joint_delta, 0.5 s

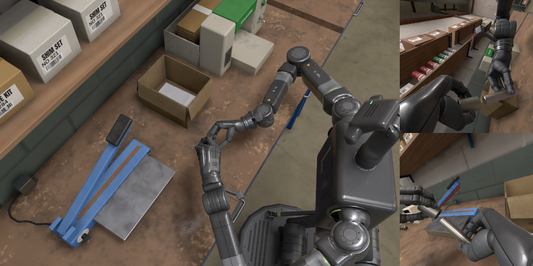R joints 73 60 -88 133 3 -45 143, 459 -82 159, 34 81 -48, 94 -30 17, 14, tips 15 30 124, 17 60 125, 4 57 125, -12 54 120, -28 55 109. L joints 72 44 -65 110 100 -21 -49, 491 -11 245, 56 -59 -58, 14 76 -64, 25, tips 16 -25 124, 23 -66 126, 6 -64 124, -10 -43 56, -22 -41 51. Torso joints 321. Camera 399 576 1294, 9 -52 -85, -98 -20 2

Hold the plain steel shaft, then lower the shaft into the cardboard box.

R500501500501499500501486t501535485i503479491m501489495r500498499l500500500 L481444565398677345386485t504475492i499514495m500509497r500500500l501501501
